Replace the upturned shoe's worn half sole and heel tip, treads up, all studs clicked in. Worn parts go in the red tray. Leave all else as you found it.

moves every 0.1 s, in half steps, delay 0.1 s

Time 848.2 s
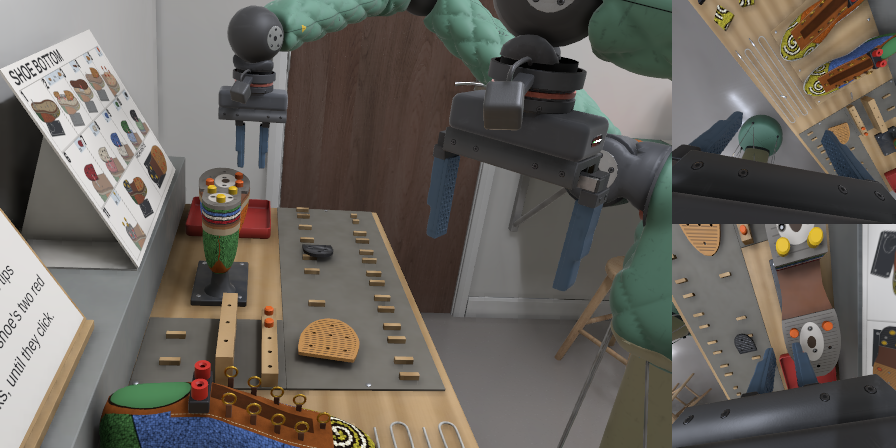C523 R466587503501600499401501489024e548509598 L538557366500600500426500567110e658521329

R479534526e477522495
R495532510501500502500
R503520501
hold
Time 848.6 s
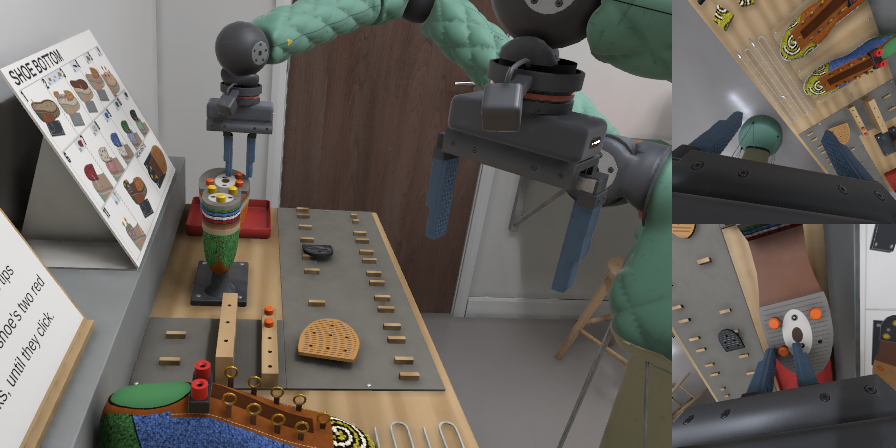C523 R463594506500600500401500489024e547512599 L538557366500600500426500567110e658521328

hold
R503496501
R503496501500500500475
hold
hold
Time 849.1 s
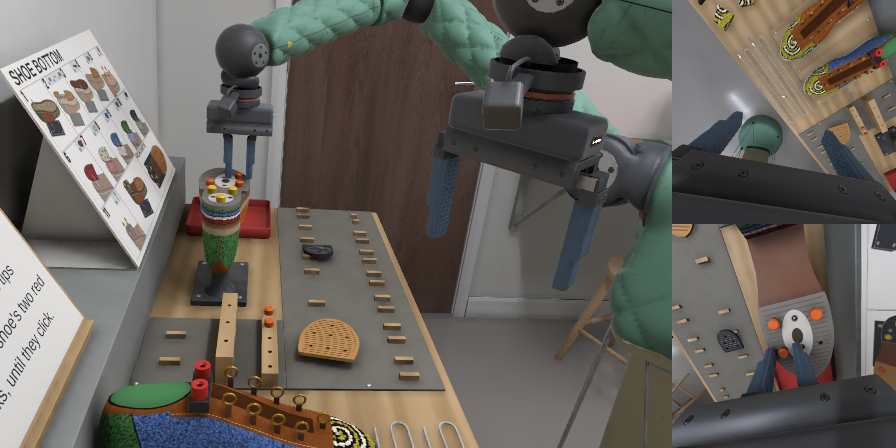C523 R463594507500600500401500489023e547512599 L538556366500600500426500567110e658521329

hold
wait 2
R502492499
R502478499
R504460499
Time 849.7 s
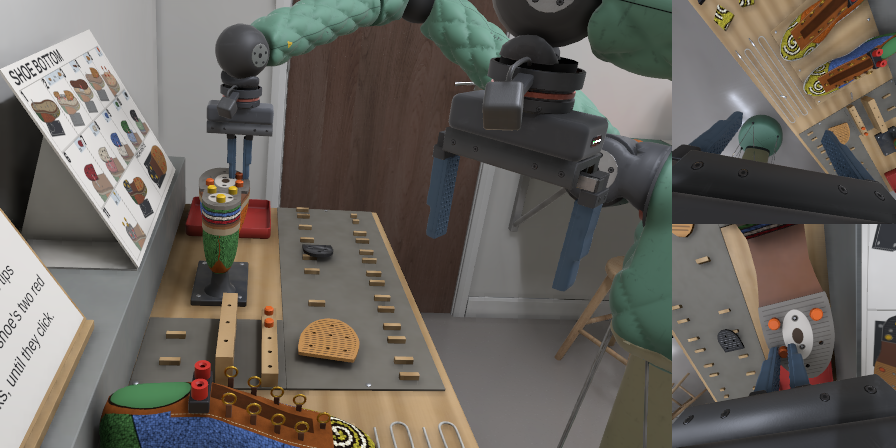C523 R463593506500600500401500489012e547512599 L538556366500600500426500567110e658521329

R509450495
R517450488
R535462466
R553478442
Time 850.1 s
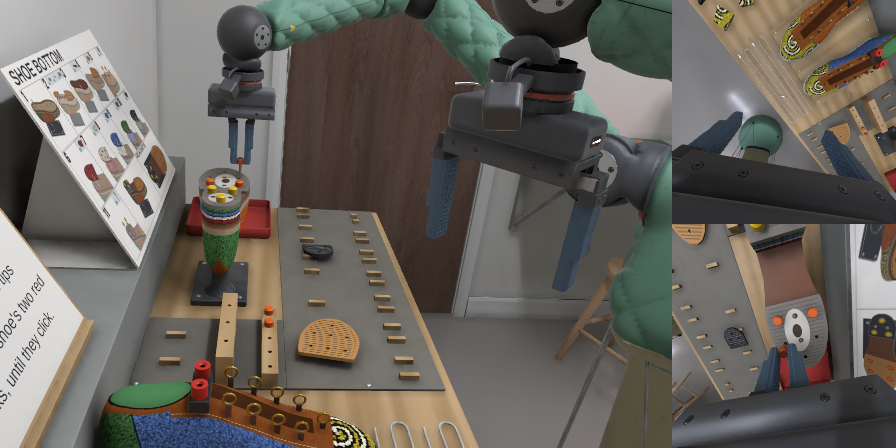C523 R465584505500600500401500489012e549508598 L538556366500600500426500567110e658521328

R564496422e477480459
R562508411e471478448
R559518406
R554524404
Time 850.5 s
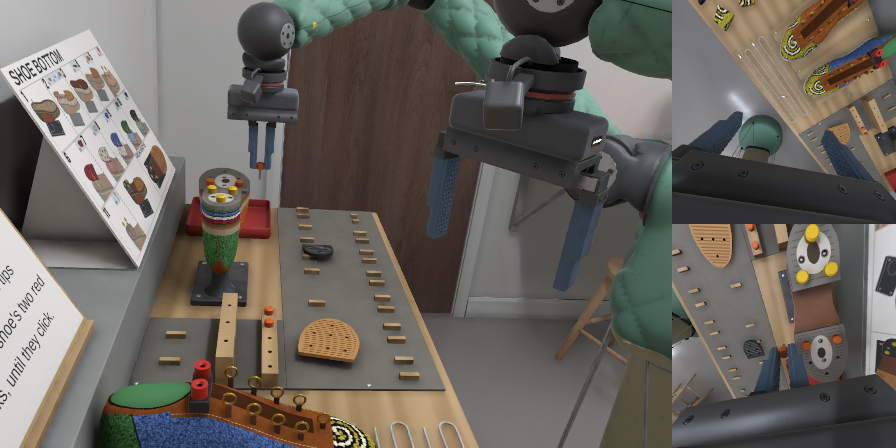C523 R477585488500600500401500489012e546503590 L538557366500600500426500567110e658521329

R545526404
R539530404
R534536399
R527540399e452480393
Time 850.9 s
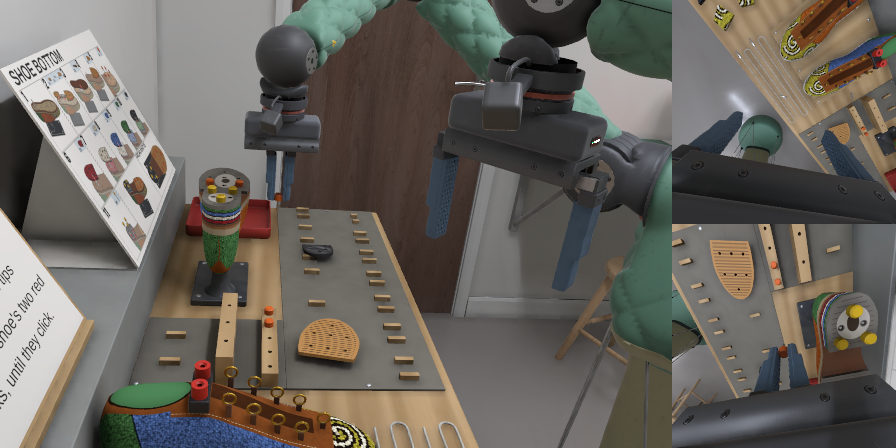C523 R485591468500600501401500489012e538499575 L538556366500600500426500567110e658521329

R518544402
R511548402
R504556406
R497562411
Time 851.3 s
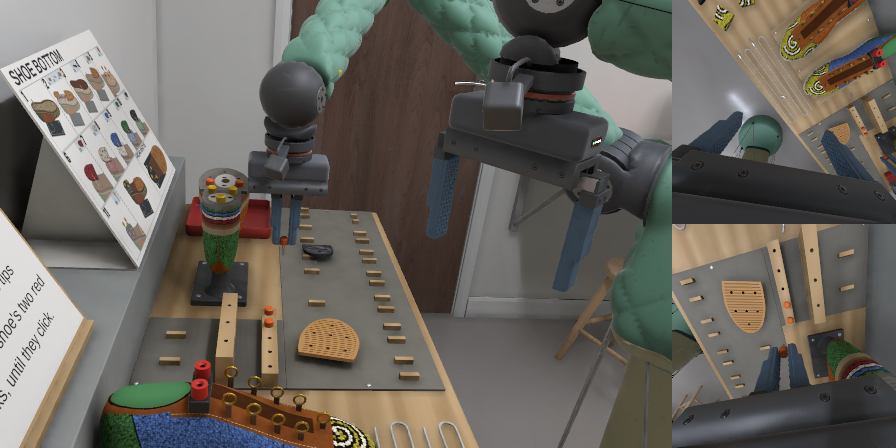C523 R488601447501600501401501489012e530495553 L538557366500600500426500567110e658521329

R492566427
R490568442e450540419
R494556468e451556459
R499542490e462548480
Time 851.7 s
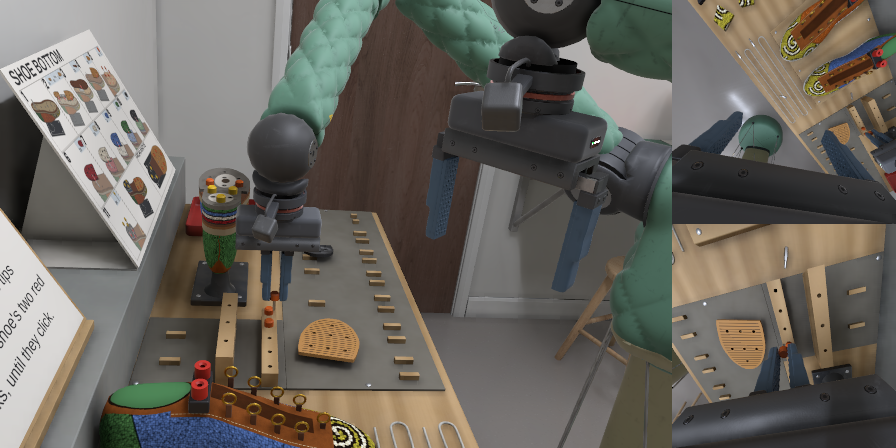C523 R487616433501600501401501489012e522501539 L538557366500600500426500568110e658520329

R501520502e477528486
Re486514483
hold
hold
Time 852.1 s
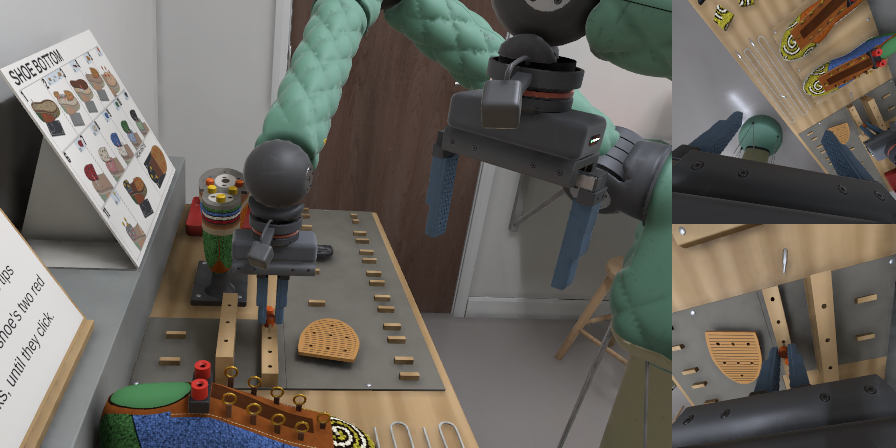C523 R486620433500600500401500489012e521503540 L538556366500600500426500567110e658520329

hold
hold
R503498501
R503502501
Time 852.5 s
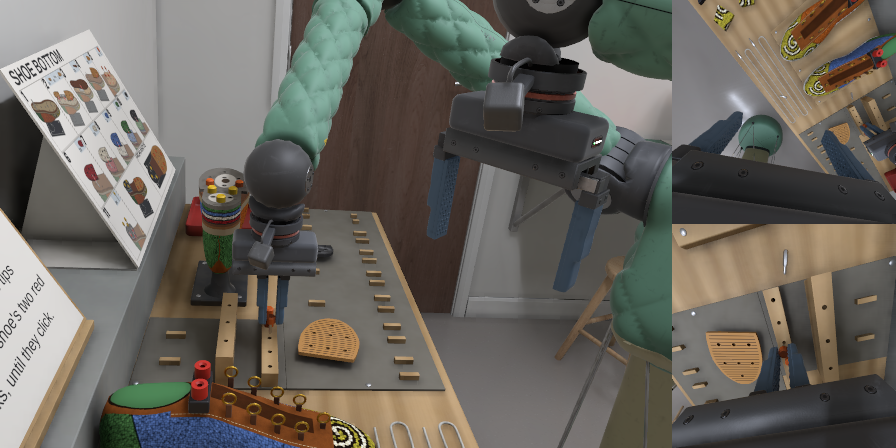C523 R486620433500600500401500489012e520504540 L538557366500600500426500567110e658520329

R503506501
R502508499
R502508499
R502510499
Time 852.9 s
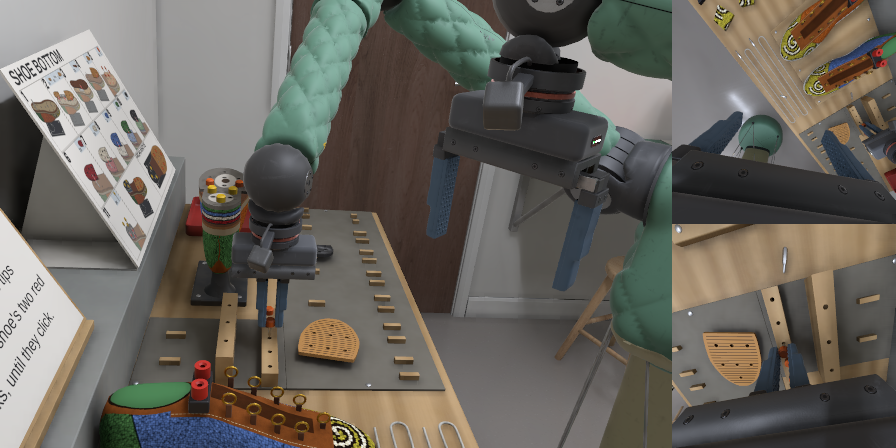C523 R486622433500600500401500489012e520504539 L538556366500600500426500567110e658520329

R503506501
R503502501
hold
R504496501501500502500
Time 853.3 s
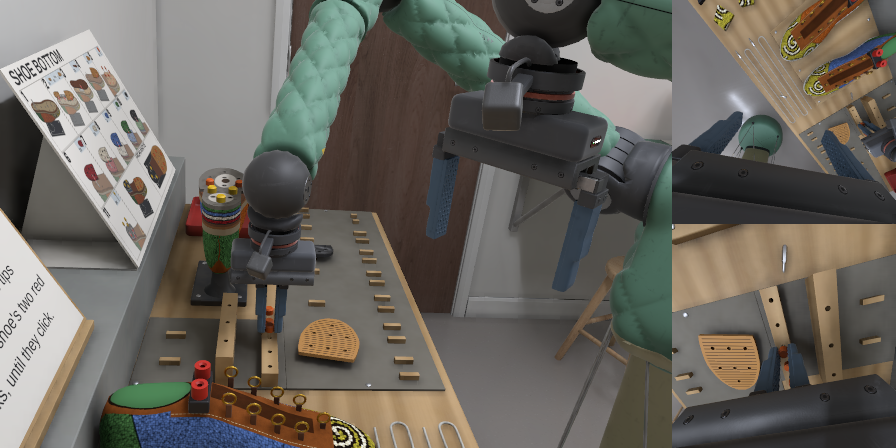C523 R486624433501600500401500489012e519505539 L538556366500600500426500567110e658520329

hold
hold
R503508501
R503518501500500500512
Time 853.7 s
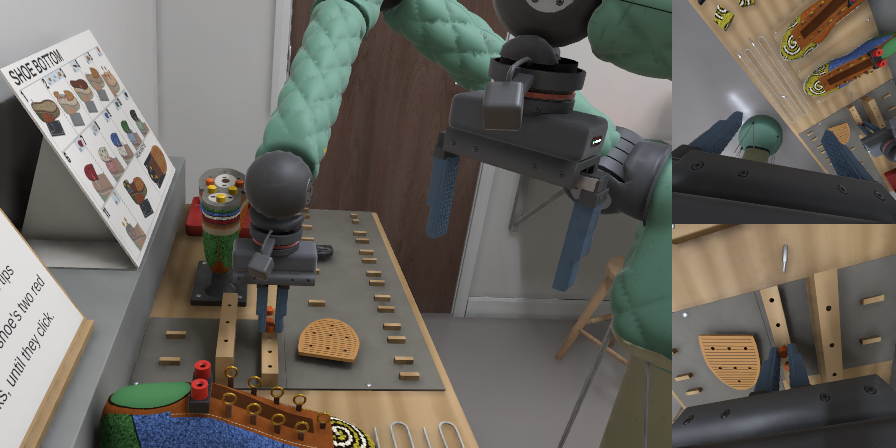C523 R486624433500600500401500489012e520504538 L538556366500600500426500567110e658520329

R503514501
hold
hold
R504492501
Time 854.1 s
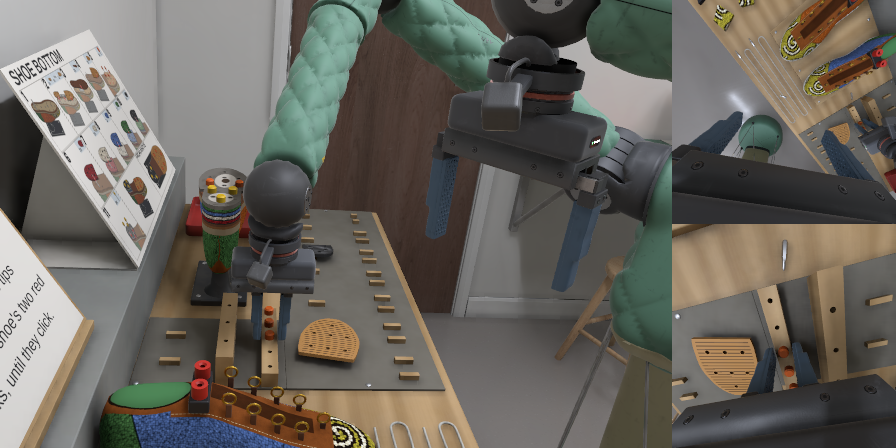C523 R486627433500600500401500489024e519505537 L537557366500600500426500567110e658520329

R504478501
R506458505
R517436522
R530426543
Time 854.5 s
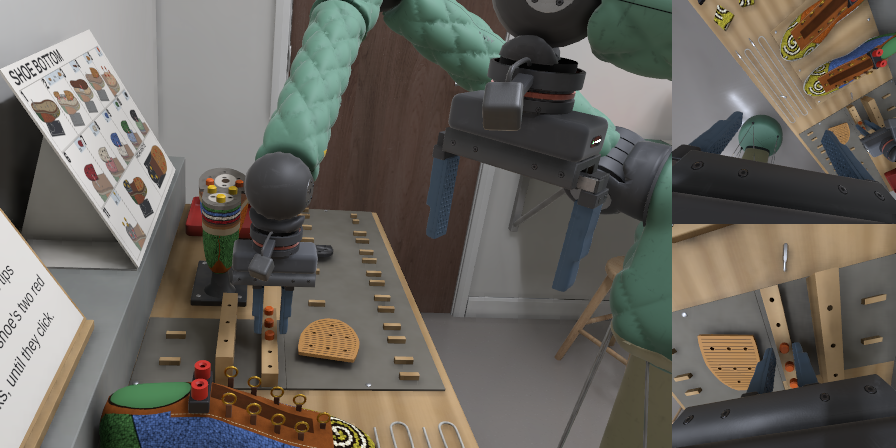C523 R487621434500600500401500489024e521503542 L538557366500600500426500568110e658520329

R535422565
R531426578
R519434586
R505438589
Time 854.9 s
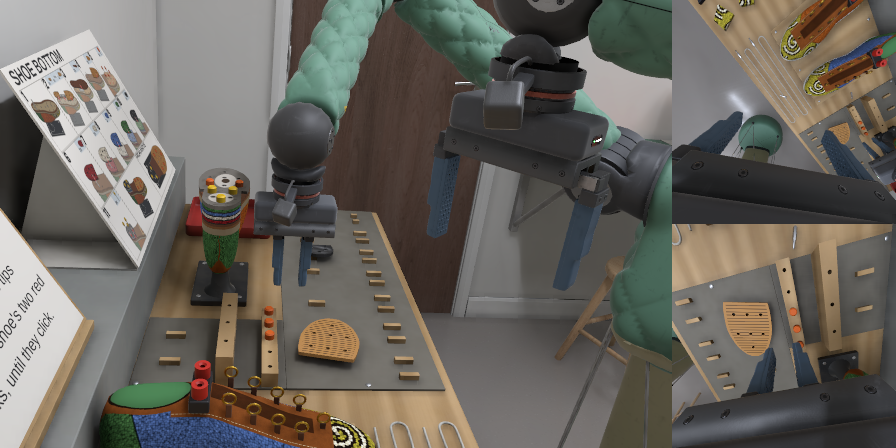C523 R493606447500600499401499489024e529501562 L538556366500600500426500567110e658520329

R489442592
R472446592
R459452590
R448456588
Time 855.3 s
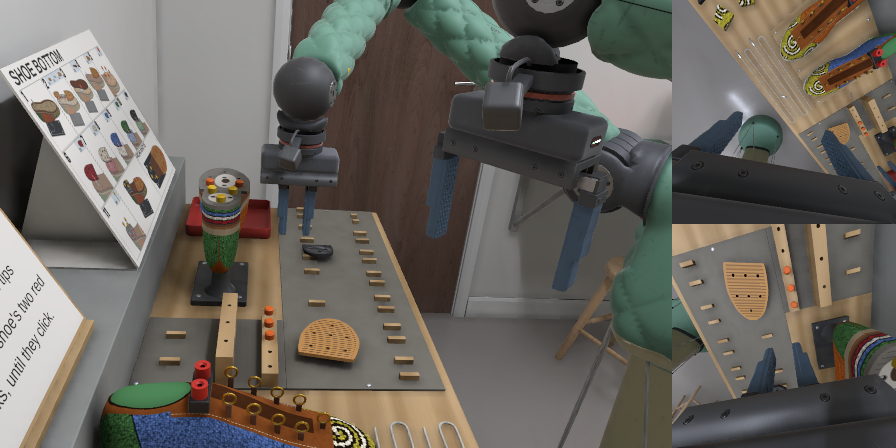C523 R489596466500600499401500489024e536507582 L538556366500600500426500567110e658521329

R435462581
R427468575
R419474569
R414480567
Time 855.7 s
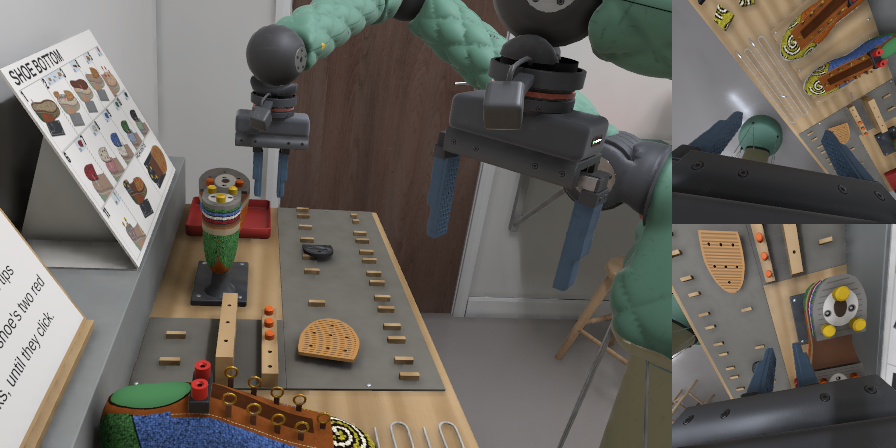C523 R475589482500600499401500489024e539513591 L538556366500600500426500567110e658521329

R410488560
R412496553
R430510539
R455520524
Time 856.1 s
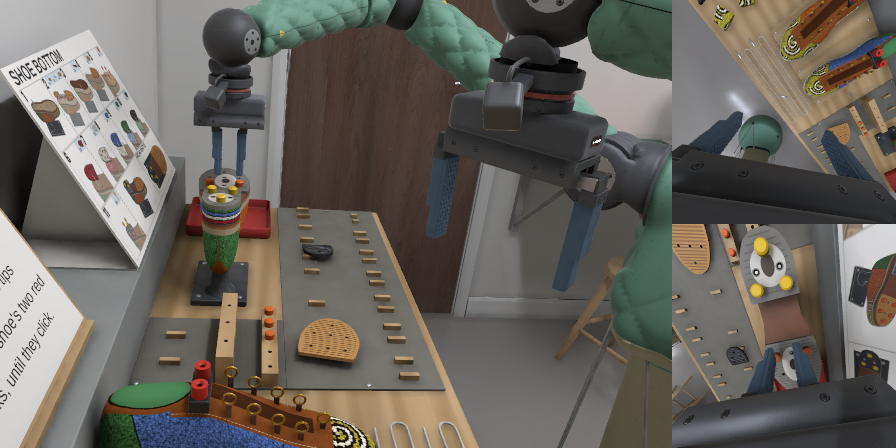C523 R457587493500600500401500489024e536517591 L538556366500600500426500567110e658521328

R478528511
R495526504
R503516501
hold
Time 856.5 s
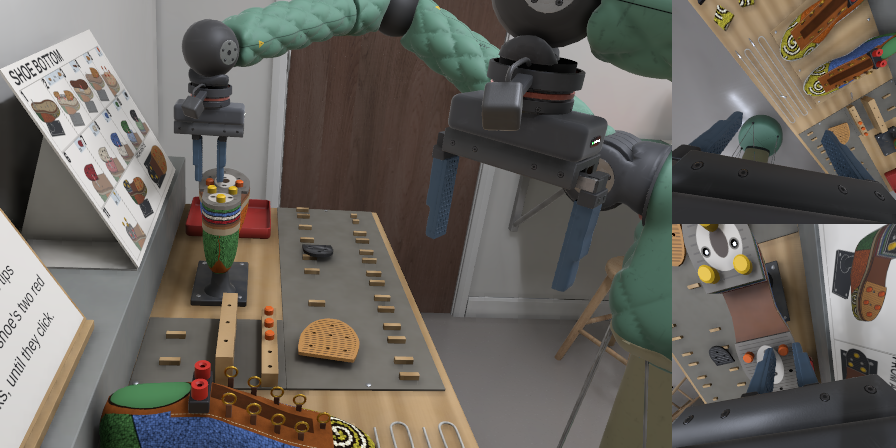C523 R452593495500600500401500489024e535520591 L538556366500600500426500567110e658521328

hold
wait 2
R504496501500500500475
hold
hold
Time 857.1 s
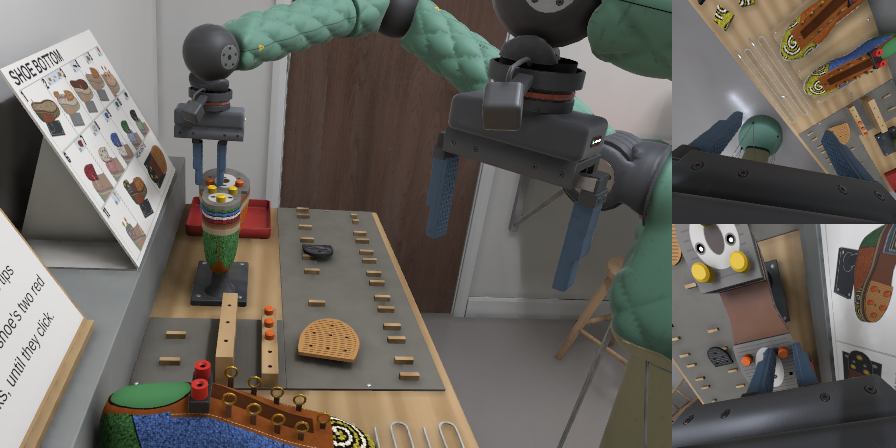C523 R452594495500600500401500489023e535520591 L538556366500600500426500567110e658521328

hold
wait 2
R503492501
R503476501
R504458501
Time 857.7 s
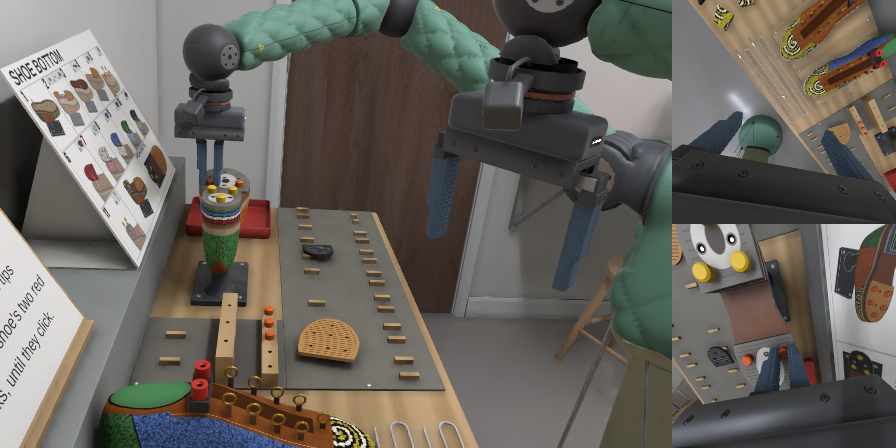C523 R452593495500600500401500489012e535519591 L538556366500600500426500567110e658521328

R511450496
R526450490
R554464473
R581480456
